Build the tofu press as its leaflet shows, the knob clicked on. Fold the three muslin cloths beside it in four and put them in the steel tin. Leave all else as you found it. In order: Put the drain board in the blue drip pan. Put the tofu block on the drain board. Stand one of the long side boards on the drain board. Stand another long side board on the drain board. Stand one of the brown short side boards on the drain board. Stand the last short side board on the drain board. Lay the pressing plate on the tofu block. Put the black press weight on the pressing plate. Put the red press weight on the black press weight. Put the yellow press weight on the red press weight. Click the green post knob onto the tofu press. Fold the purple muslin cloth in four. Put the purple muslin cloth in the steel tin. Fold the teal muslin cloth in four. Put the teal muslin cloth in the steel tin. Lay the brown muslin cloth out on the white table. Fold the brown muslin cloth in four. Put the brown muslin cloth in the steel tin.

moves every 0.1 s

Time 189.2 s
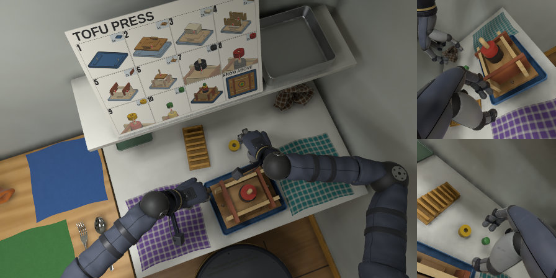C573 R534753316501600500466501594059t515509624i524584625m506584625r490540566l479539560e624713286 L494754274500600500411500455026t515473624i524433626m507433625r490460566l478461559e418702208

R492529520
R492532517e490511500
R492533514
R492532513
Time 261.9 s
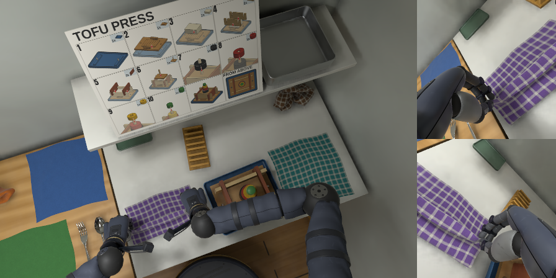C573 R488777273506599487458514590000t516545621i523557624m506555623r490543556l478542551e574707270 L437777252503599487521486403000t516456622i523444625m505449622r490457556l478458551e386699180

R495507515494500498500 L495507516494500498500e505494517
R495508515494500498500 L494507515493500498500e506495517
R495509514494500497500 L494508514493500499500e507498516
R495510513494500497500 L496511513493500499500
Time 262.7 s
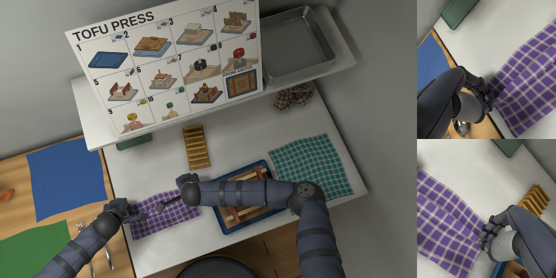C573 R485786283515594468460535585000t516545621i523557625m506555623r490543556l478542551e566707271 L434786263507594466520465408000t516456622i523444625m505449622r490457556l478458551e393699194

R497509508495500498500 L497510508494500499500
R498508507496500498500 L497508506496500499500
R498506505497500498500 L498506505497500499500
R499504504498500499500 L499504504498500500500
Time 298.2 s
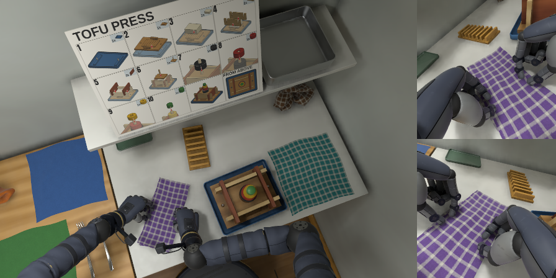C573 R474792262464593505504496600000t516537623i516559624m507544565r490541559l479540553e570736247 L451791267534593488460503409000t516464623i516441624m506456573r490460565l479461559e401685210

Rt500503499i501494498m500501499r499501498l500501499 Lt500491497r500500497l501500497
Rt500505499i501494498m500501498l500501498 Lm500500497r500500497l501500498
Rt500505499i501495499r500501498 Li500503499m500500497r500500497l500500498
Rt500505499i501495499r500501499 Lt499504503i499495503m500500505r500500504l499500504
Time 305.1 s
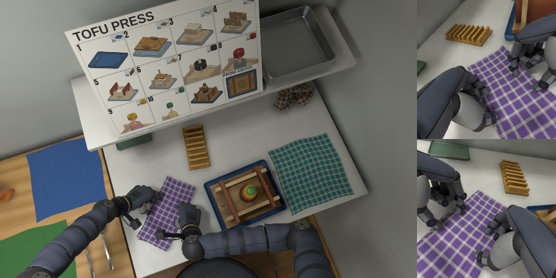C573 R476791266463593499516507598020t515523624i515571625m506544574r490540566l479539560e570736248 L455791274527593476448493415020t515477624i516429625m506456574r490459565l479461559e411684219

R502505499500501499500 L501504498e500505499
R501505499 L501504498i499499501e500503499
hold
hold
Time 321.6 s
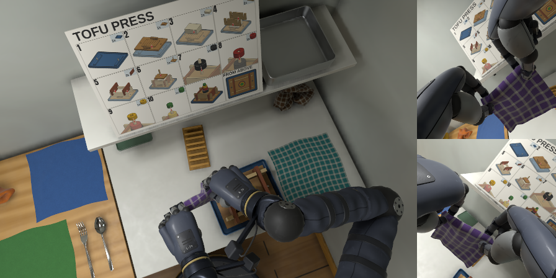C573 R504692273472596503437479575000t515540622i516556624m507544566r490542558l478541553e603690266 L486692261475589539536546418000t514461623i516446624m507455562r490457556l478458551e441616211

Re477532502
Re474534501
Rt500501500i500499500e470535500
Rt500502500i500498500m500500499l501500500e467533498
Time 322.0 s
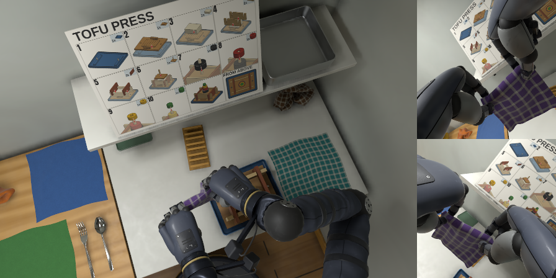C573 R504692273472596503437479575000t515540622i516556624m507544566r490542558l478541553e593704266 L486692261475589539536545418000t514461623i516446624m507455562r490457556l478458551e441616211

Rt500504499i500496499m500500498r500501499l500500499e465532496 L500500500500499500500
Rt501505499i501495498r500501498l500501498e462530494
Rt501507498i501493498m500501498e460528493
Rt501508497i501492497e471518495
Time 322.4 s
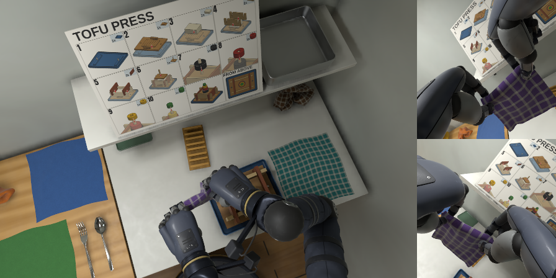C573 R504692273472596502437479575000t516541623i516556624m507545564r490543557l478542551e577718263 L486692261475589538537545419000t514461623i516446624m507455562r490457556l478458551e441616211

hold
Rt501504499i501495499m500500499
Rt500501500i500499500
Rm500499501r500500501l501499501
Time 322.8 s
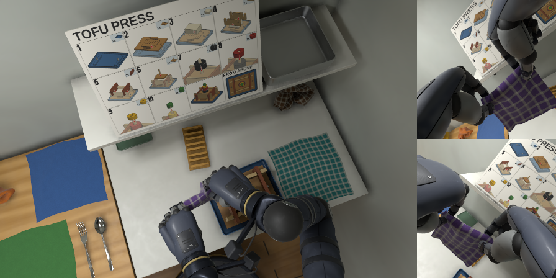C573 R504692273472596503437480575000t515540623i516556625m507545563r490543556l478542551e574719263 L487692261475589538537545419000t514461623i516446624m507455562r490457556l478458551e441616211

R500500500t500503499i500498499m500499502
Rm500499503 B500500495
Rr500500501l500500501 B500500484
Rt500502500 B500500470
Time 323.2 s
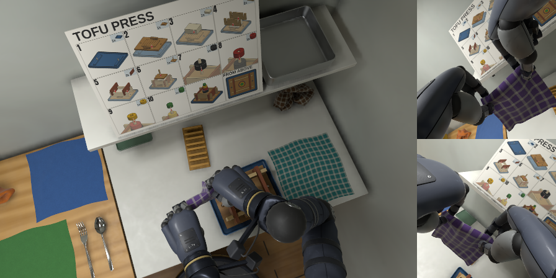C573 R506692273472596503438480576000t515540623i516556624m507544565r490542558l478541552e576719262 L488692261476589539535545418000t514461623i516446624m507455562r490457556l478458551e442616213

R502500500 B500500457
R503500500 B500500446
L502500500 B500500437
L501500500500501500500 B500500431
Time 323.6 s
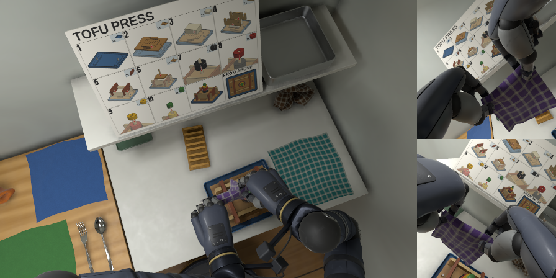C573 R527692273473596508453480586000t515540623i516556624m507544566r490542558l478541553e591719251 L507692265483589543520545413000t514461623i516446624m507455562r490457556l478458551e452616224

B500500426
L500499499 B500500424
R501500499 B500500424
B500500427
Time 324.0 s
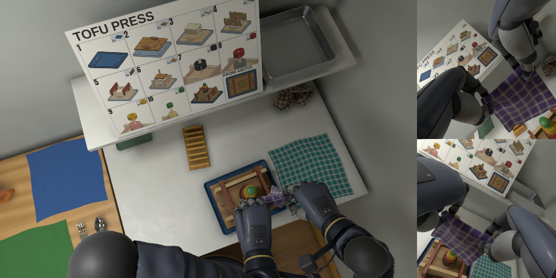C573 R550692269475596513471480594000t515540623i516556624m507544566r490542558l478541553e610719232 L529692265492589545501545411000t515461623i516446624m507455562r490457556l478458551e468616237

B500500432
R499499500 B500500440
B500500450
B500500462
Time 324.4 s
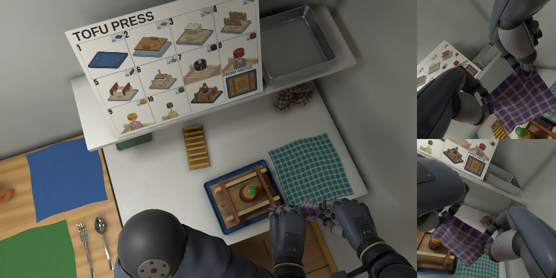C573 R572692260478596518490479597000t515540623i516556624m507544566r490542558l478541553e622719214 L550692260501589546484545412000t515461623i516446624m507455562r490457556l478458551e483616244

R498500501 B500500474
L498500501 B500500487
R498500501 B506500497
B520500501
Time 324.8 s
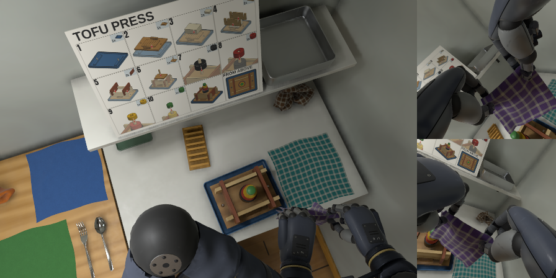C573 R575692259479596519494479598000t515540623i516556624m507544566r490542558l478541553e625719210 L553692259503589546481546413000t515461623i516446624m507455562r490457556l478458551e487616247

B533500501
B536500500
B528500500
L500500499500499500500
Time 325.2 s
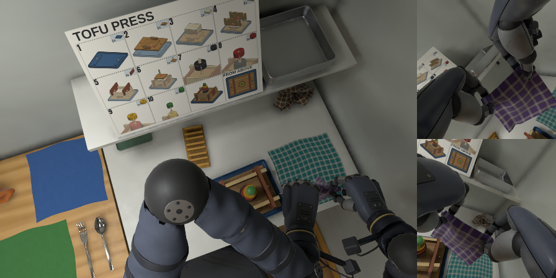C573 R579693276479596518494481598000t515540623i516556624m507544566r490542558l478541553e628719223 L557693277503589545481544412000t515461623i516446624m507455562r490457556l478458551e490616260

B503500500
R496495485502500499500
B501500500
B503500500
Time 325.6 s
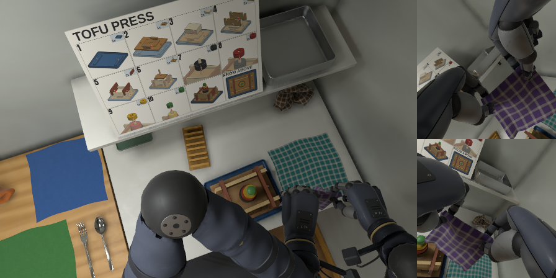C573 R577691271480596520493478597000t515540623i516556624m507544566r490542558l478541553e628719224 L556691271503588547482546413000t515461623i516446624m507455562r490457556l478458551e491616260

B505500500
B506500500
B506500500
B507500499
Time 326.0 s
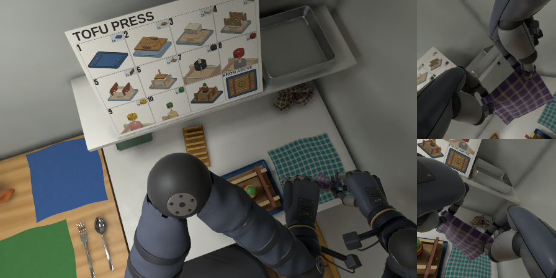C573 R579692277480596519493480598000t515540623i516556624m507544566r490542558l478541553e629719226 L557692277502589545482545413000t515461623i516446624m507455562r490457556l478458551e491616263

R498497494 B507500499
B508500500
B508500500
B509500500
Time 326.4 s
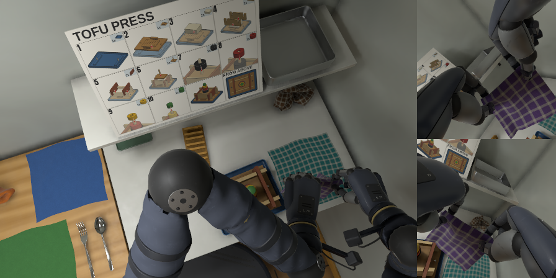C573 R580692279480596519494479598000t515540623i516556624m507544566r490542558l478541553e630719229 L558692280503589546481545413000t515461623i516446624m507455562r490457556l478458551e492616266

B510500500
B511500500
B510500500
B510500500
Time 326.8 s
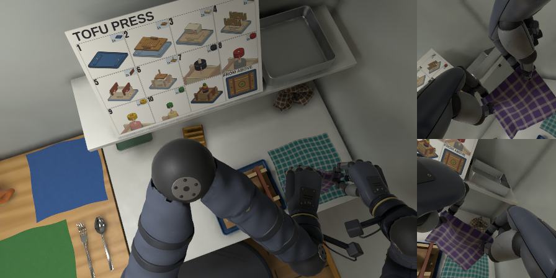C573 R580692283480596519493479598000t515540623i516556624m507544566r490542558l478541553e631719233 L559692284503589546481546413000t515461623i516446624m507455562r490457556l478458551e493616271

B511500500
B511500500
B511500500
B511500499
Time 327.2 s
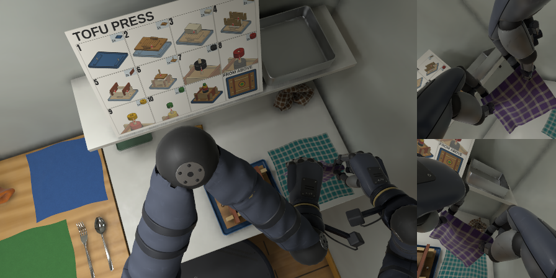C573 R582692288480596519493479598000t515540623i516556624m507544566r490542558l478541553e632719238 L560692289503589546481545413000t515461623i516446624m507455562r490457556l478458551e494616275

B511500499
B510500500
B510500500
L500500500 B509500500
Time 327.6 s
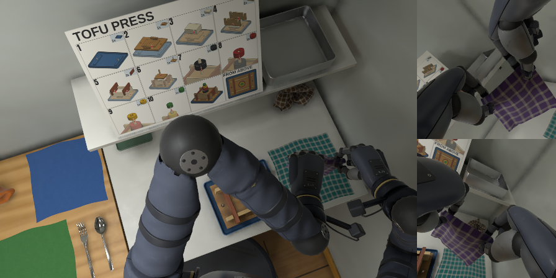C573 R583692292480596519494479598000t515540623i516556624m507544566r490542558l478541553e633719242 L561692293503589546481545413000t515461623i516446624m507455562r490457556l478458551e495616280

B509500500
B509500500
B508500500
B507500500
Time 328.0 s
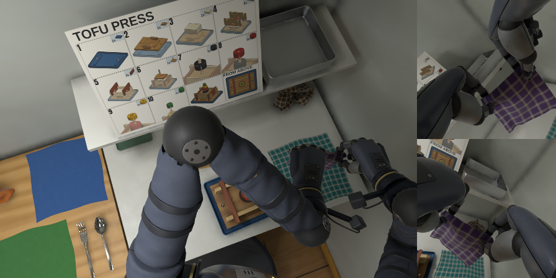C573 R584692296480596519494479598000t515540623i516556624m507544566r490542558l478541553e634719246 L562692297503589546481545413000t515461623i516446624m507455562r490457556l478458551e496616283

B506500500
B506500500
B505500500
B504500500
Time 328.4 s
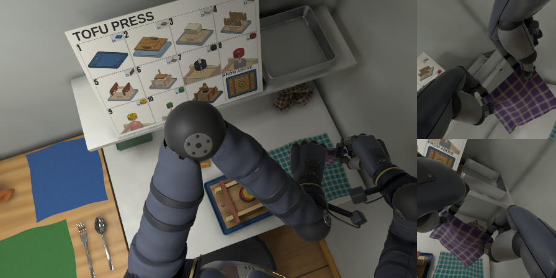C573 R584692298480596519494479598000t515540623i516556624m507544566r490542558l478541553e634719248 L563692299503589546481545413000t515461623i516446624m507455562r490457556l478458551e497616286

hold
B502500500
hold
hold
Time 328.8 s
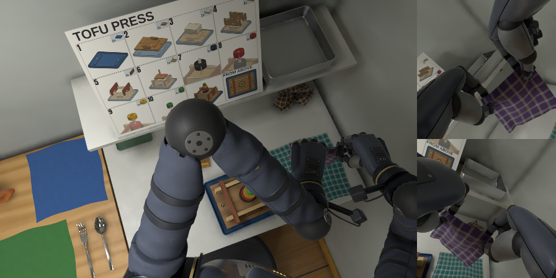C573 R584692299480596519494479598000t515540623i516556624m507544566r490542558l478541553e634719249 L563692299503589546481546413000t515461623i516446624m507455562r490457556l478458551e497616287

hold
hold
hold
hold
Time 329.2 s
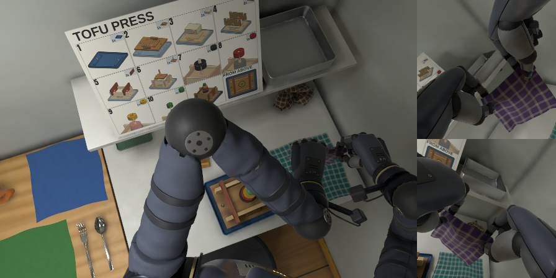C573 R584692299480596519494479598000t515540623i516556624m507544566r490542558l478541553e634719249 L563692299503589546481545413000t515461623i516446624m507455562r490457556l478458551e497616286

hold
hold
hold
hold
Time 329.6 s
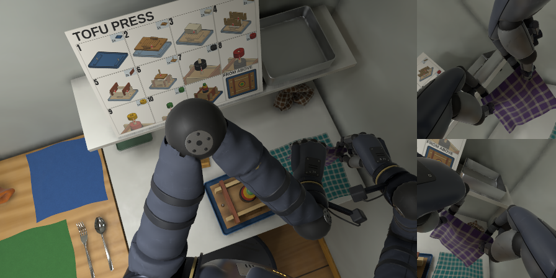C573 R584692299480596519494479598000t515540623i516556624m507544566r490542558l478541553e634719249 L563692300503589546481545413000t515461623i516446624m507455562r490457556l478458551e497616286

hold
hold
hold
hold
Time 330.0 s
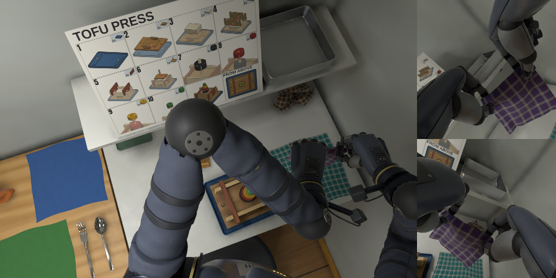C573 R584692299480596519494479598000t515540623i516556624m507544566r490542558l478541553e634719249 L563692299503589546481545413000t515461623i516446624m507455562r490457556l478458551e497616286

hold
hold
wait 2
B500500505
B500500519
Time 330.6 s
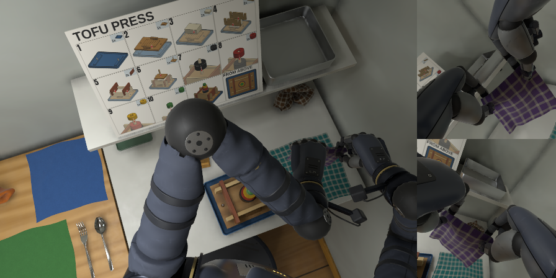C573 R584692299480596519493479598000t515540623i516556624m507544566r490542558l478541553e634719250 L562692300503589546482545413000t515461623i516446624m507455562r490457556l478458551e497616286

L499500500 B500500537
R497500501 B500500552
B500500557
L497500501 B500500553
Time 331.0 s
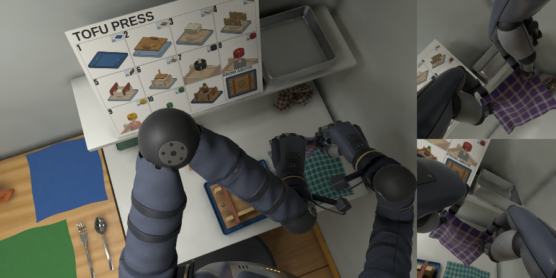C573 R569692306477596516480479596000t515540623i516556624m507544566r490542558l478541553e626719264 L548692304496589546494545411000t515461623i516446624m507455562r490457556l478458551e485616281

B500500539
B500500520
hold
R504500499 L504500499
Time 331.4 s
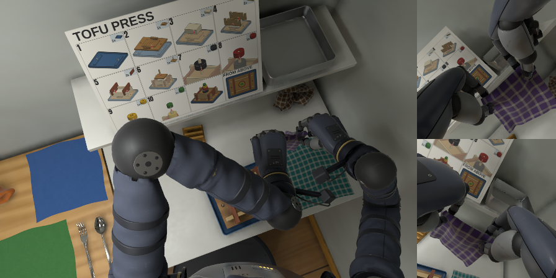C573 R561692309476596514473479594000t515540623i516556624m507544566r490542558l478541553e621719271 L539692305493589545501545411000t515461623i516446624m507455562r490457556l478458551e478616278

hold
hold
hold
hold
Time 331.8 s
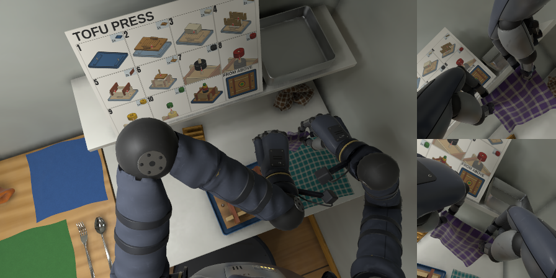C573 R562692309476596514473479594000t515540623i516556624m507544566r490542558l478541553e621719271 L540692305493589545500545411000t515461623i516446624m507455562r490457556l478458551e479616278

hold
hold
hold
hold
